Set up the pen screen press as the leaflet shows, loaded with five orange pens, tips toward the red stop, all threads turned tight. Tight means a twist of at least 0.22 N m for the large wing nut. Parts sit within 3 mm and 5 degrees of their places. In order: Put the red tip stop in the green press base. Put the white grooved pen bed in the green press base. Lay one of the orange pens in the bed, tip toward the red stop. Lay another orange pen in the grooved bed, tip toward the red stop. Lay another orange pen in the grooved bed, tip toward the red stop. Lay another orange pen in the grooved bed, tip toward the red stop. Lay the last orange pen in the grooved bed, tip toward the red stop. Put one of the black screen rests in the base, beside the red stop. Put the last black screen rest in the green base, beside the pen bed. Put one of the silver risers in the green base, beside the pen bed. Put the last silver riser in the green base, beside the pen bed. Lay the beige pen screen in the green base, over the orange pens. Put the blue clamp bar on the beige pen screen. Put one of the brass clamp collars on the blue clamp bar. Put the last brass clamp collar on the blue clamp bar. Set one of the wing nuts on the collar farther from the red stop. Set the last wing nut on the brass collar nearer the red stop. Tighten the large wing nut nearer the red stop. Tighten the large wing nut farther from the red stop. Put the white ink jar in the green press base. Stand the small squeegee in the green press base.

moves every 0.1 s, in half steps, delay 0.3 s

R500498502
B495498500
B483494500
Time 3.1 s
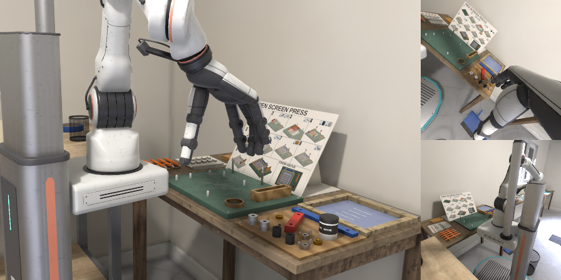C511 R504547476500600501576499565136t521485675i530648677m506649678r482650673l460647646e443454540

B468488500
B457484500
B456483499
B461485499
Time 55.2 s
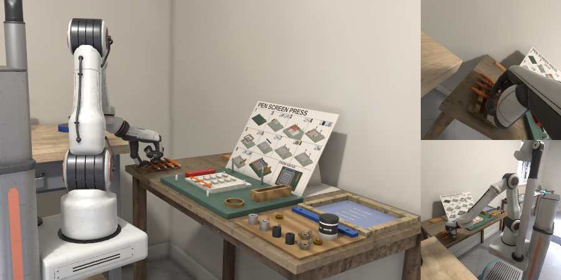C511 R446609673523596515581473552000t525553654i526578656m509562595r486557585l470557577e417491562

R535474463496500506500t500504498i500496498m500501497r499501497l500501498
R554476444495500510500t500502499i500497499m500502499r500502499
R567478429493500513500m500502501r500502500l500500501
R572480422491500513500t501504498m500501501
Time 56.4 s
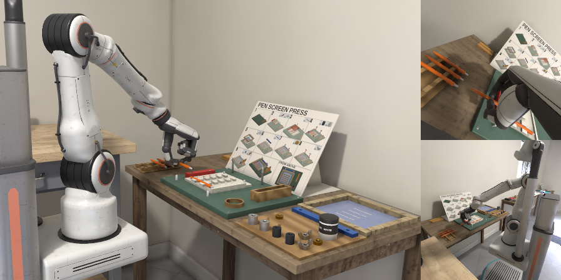C511 R477599637501600502584498554000t525553654i526578657m509564589r486561580l469560573e413491530

R571506425491500511500
R560510437491500509500
R537514459492500505500
R520514478494500502500
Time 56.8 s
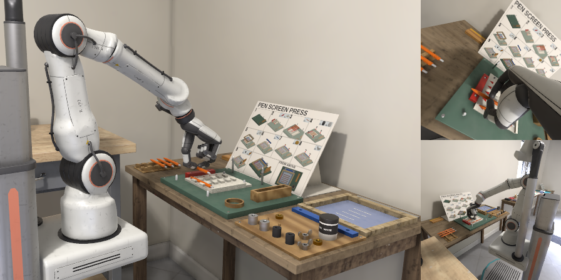C511 R493599620491599496584510553000t525554655i526578657m509563589r485561580l468560573e408491532

hold
R500502498t501505498i501494497m500501500l501500499
Rt501503499i501496498l501500500
Rt501502499i501497498m500500502r500500501l501499501
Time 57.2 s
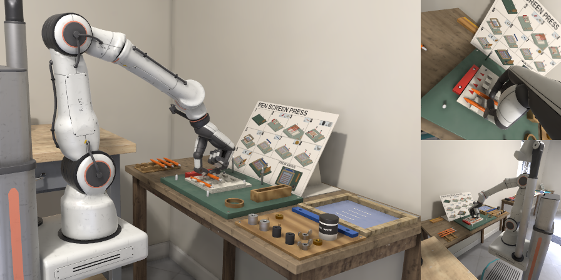C511 R500601612486599492583516553000t525554655i526578657m509563589r485561580l468560573e410490537

Rm500499503r500500502l501499502
Rm500499504r500499503l501499502
R498500500l501499502
hold
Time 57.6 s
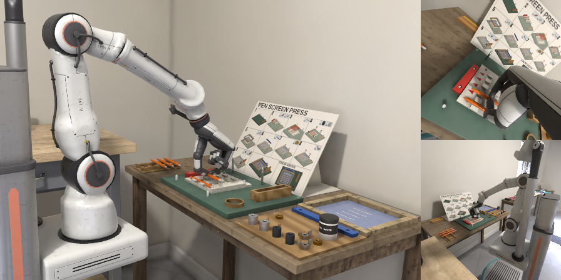C511 R500601612487599492584516553000t525553655i526578657m509564590r485560580l469559573e410490537

hold
hold
R500504500502500500500
R500508500504502502500
R500510498506502502500
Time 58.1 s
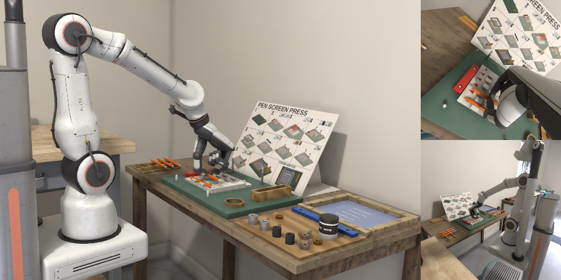C511 R500601612487599492584516553000t525553655i526578657m509563593r485559583l469558575e410490537

R500510498506502502500
R500510500
R500510500
R498510500
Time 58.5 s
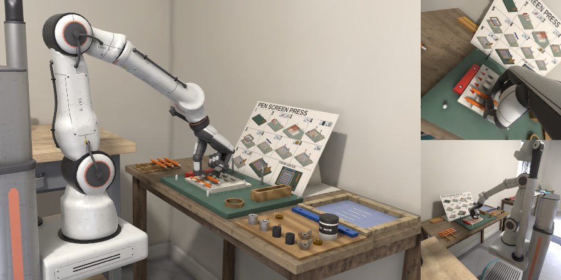C511 R500603612486599495584515552000t525553655i526578657m509563593r485559583l469558575e410490537

R498506498
R500502498
hold
hold
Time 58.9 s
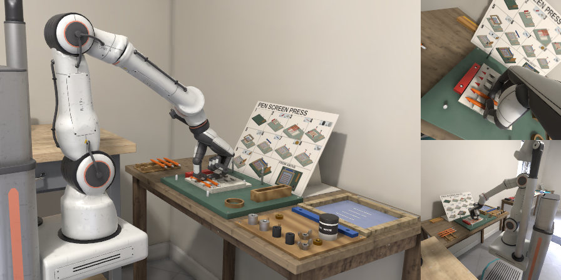C511 R499606613485599496584515552000t525553655i526578657m509563593r485559583l469558575e411490538

R500500500t500502499i500499499
Rt499500500i500499500
Rt500499500i500501500
Rt500498500i500502500
Rt501497500i500503500
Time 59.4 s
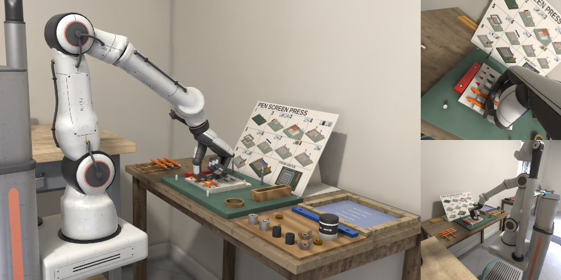C511 R500606613485599496584515552000t525553655i526578657m509563593r485559583l469558575e411490538

Rt500496500i499503500
Rt500494500i499505500m500499505r500499503l500499502
Rt499494500m500499508r500500505
Rm500500503r500500505l501497505
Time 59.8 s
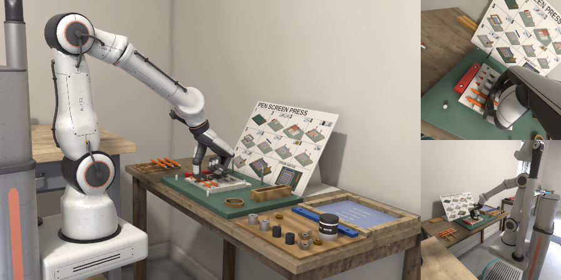C511 R500606613485599496584515552000t525551655i526581657m509563593r485559583l469558575e411490538

Rt499497500m500500503r500500505l502497505
Rm499500503
Rr500500503l501500503
R502500500t499499501m500500503r500500503
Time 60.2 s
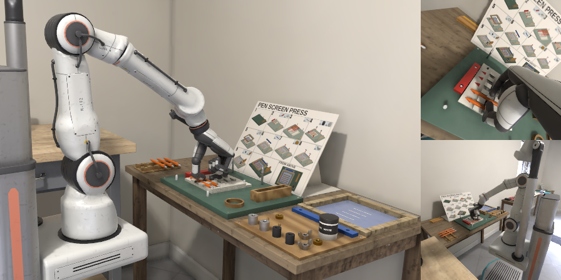C511 R500606613485599496584515552007t525546654i525585657m509562598r486559588l469556579e411490538

Rm500500503r500499502l500501502
R502494500t499500501m500500503r500499502l500501502
R500480500m500500503r500499501
R487466515502500498500t500502501r500499501
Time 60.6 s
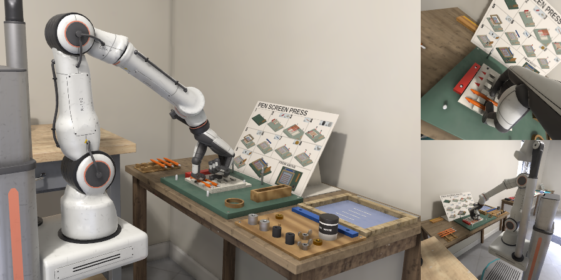C511 R500606613485599496584515552008t524545654i525586657m509562602r486559592l470555583e412490538

R467462539506500494500t501503500
R450468560505498490500t501502500i500501500
R439476575507498487500
R434484583507498485500
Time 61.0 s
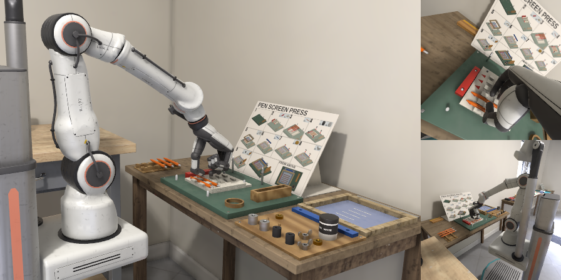C511 R498601615487599497584513552007t524545655i525586657m509561605r486557594l470556585e410490537

R432492583509500485500
R432498583509500487500
R432500581509498489500
R432502583509498487500
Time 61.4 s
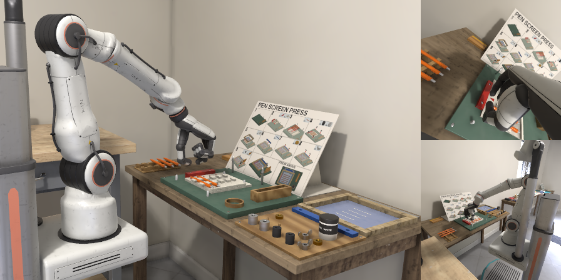C511 R486596632498600501585501553006t524547655i525587657m509562606r486557594l470556585e409491530

R432504583509500487500
R434508583511500487500
R434510583511498487500
R434514581509498487500
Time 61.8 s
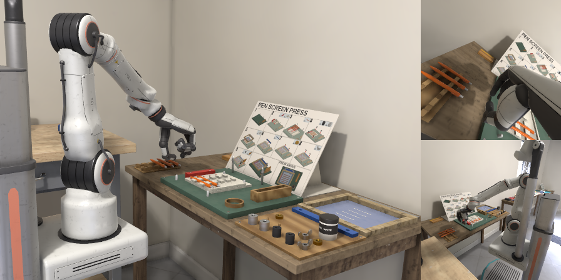C511 R471596650509599506584489553006t524547655i525587657m509562606r486557594l470556585e416490534

R438518577507498489500
R449522564507498491500
R467522541506500494500
R485516517504500498500
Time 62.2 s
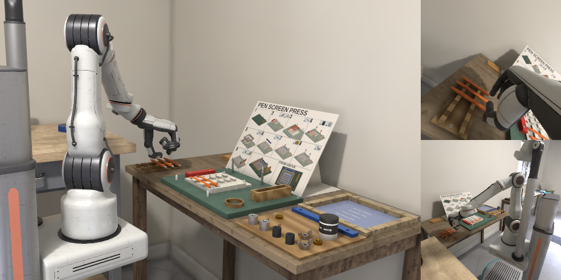C511 R458599669520597512582477552006t524547655i525587657m509562606r486557594l470556585e419489549

R496506504
hold
R502498498
hold
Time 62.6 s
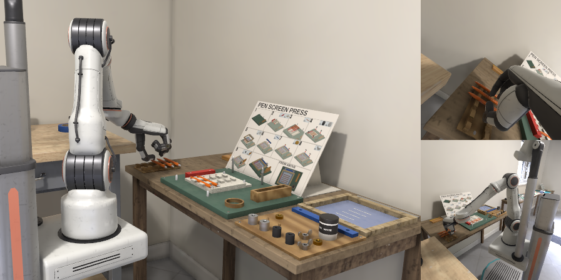C511 R451603677524596515581472552006t524547655i525587657m509562606r486557594l470556585e418491562

hold
hold
R502498498
hold
R502498498
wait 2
R500506498
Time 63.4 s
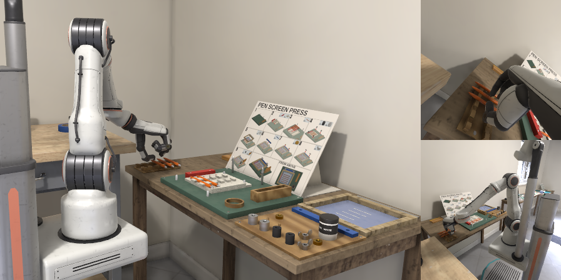C511 R452603677524596515581472552006t524547655i525587657m509562606r486557594l470556585e418491562

R502516498
R502522498
R500524496
R500518496
R502510498
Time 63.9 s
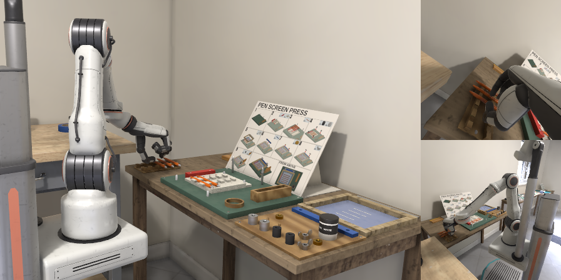C511 R452604677523596515581472552006t524547655i525587657m509562606r486557594l470556585e418491563

hold
hold
Rt499503500i500497500
Rt499505500i500495500
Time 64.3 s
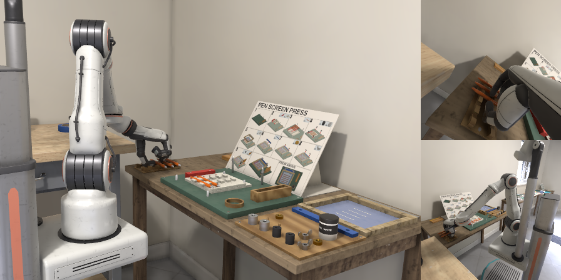C511 R452609677524596515581472552006t525547655i525587657m509562606r486557594l470556585e418492565

Ri500494500
Rt499504500i500494500
Rt500503500i501494500
Rt500504499i501494499
Rt499499499i500499499
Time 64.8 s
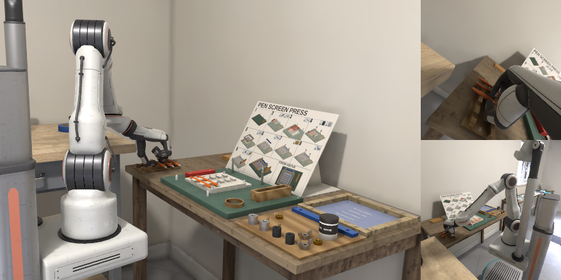C511 R452609677524596515581472552000t525551655i526582657m509562606r486557594l470556585e418492565

Rt499502498i500497498m500500499r500500499l500500499
Rt500504497i501495497m500500496r500500496l501500496
Rt500506497i501493497m500499495
Ri501494497m500500495r500500496l501501496
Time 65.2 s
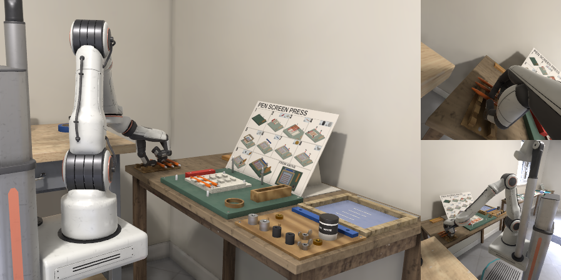C511 R452609677524596515581472552000t525552655i526579657m509562605r486557594l470556585e418492565

Rt500507498i501494497m500500495r500500496l501501496
Rm500500495r500500496
Rt500507497m500500496r500501496l501501497
Rm500500496r500501496l500501497
